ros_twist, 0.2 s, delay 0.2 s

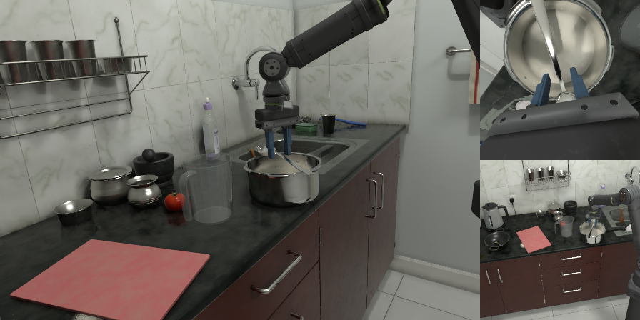R 551 -250 281, 0 0 -100, 96 29 0, 40. Camera 769 630 528, -12 -95 -28, -99 15 -8

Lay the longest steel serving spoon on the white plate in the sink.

twist: {linear: {x: 0.000, y: 0.000, z: 0.000}, angular: {x: 0.00, y: 0.00, z: 0.00}}
gripper: {position: 0.040}
